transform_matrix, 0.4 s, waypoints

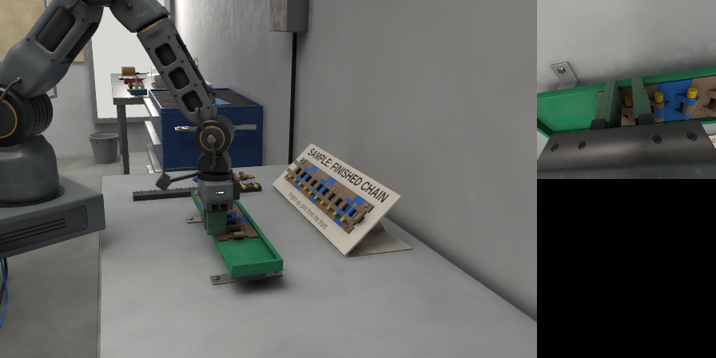R 314 -296 69, -1 0 -100, 49 87 0, 17. Base. Camera -304 -1018 459, 70 65 -29, 69 -73 2
matrix: -0.870 0.494 -0.009 0.314 0.494 0.870 0.005 -0.296 0.010 0.000 -1.000 0.069; gripper: 0.017
base: 0.000 0.000 0.000

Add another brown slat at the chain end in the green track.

matrix: -0.870 0.494 0.000 0.313 0.494 0.870 0.006 -0.296 0.003 0.005 -1.000 0.101; gripper: 0.032
